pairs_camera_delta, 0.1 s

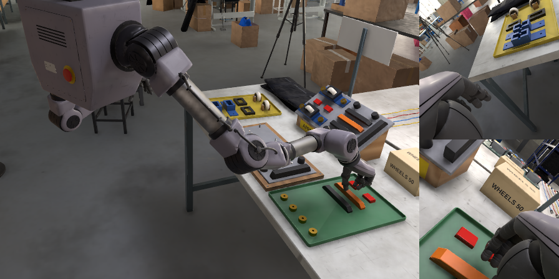R 476 156 1186, -3 86 51, 94 -15 31, 27, tips 15 26 124, 22 68 126, 5 68 125, -11 40 66, -27 38 59. L -312 -200 1600, -2 86 51, -62 39 -69, 96, tips 15 12 123, 26 -105 124, 5 -106 125, -16 -106 122, -40 -102 103. Base. Camera 773, 2 -86 -50

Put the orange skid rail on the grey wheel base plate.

R: position x=+0 y=+17 z=+11 rotation rx=+0.0 ry=+0.1 rz=-0.1 grip=-2 thumb thumb_x=+0 thumb_y=+2 thumb_z=+0 index index_x=+0 index_y=-2 index_z=+0 middle middle_x=+0 middle_y=-1 middle_z=+0 ring ring_x=+0 ring_y=+0 ring_z=-1 little little_x=+0 little_y=+0 little_z=+0 | L: position x=+0 y=+0 z=+0 thumb thumb_x=+0 thumb_y=+0 thumb_z=+0 index index_x=+0 index_y=+0 index_z=+0 middle middle_x=+0 middle_y=+0 middle_z=+0 | base forward=+0 left=+0 turn_left=+0.0
